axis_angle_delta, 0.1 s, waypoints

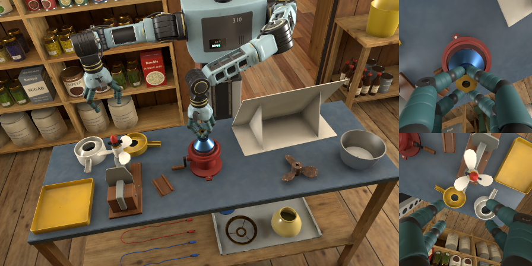R 335 -482 1157, 0 0 -100, 38 -92 0, 60, tips 18 -38 131, 19 38 131, -19 40 131, -19 -40 131. L 404 -164 1013, -2 0 -100, 49 87 -1, 0, tips 20 8 130, 19 -9 130, -19 -7 130, -19 10 130. Base. Camera 1227 -234 1783, -73 5 -68, 14 99 -8

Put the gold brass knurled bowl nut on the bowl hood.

right position: 0.0 0.0 0.0; rotation: -0.84 -0.15 0.51 0.9; gripper: 6.0; thumb: 0.0 0.0 0.0; index: 0.0 0.0 0.0; middle: 0.0 0.0 0.0; ring: 0.0 0.0 0.0
left position: 0.1 0.0 -0.4; rotation: -0.01 0.00 -1.00 56.5; gripper: 0.0; thumb: -0.1 -1.0 -0.5; index: 0.0 1.8 -0.9; middle: 0.0 1.7 -1.0; ring: 0.0 -1.8 -0.9
base: 0.0 0.0 0.0
